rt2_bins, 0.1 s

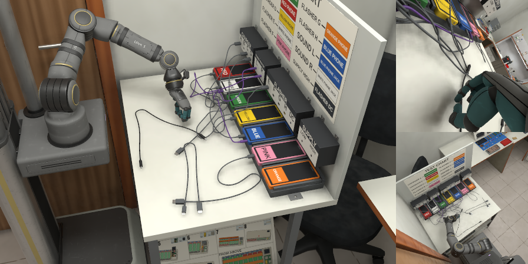R 445 23 814, -16 -6 -98, 34 -94 0, 3, tips 15 24 90, 17 42 100, 5 36 62. Base. Camera 255 -1139 1760, 16 74 -65, 97 -22 -1

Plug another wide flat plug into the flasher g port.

0 126 127 128 128 128 128 245 128 128 128 128 128 128 128 128 128 128 128 128
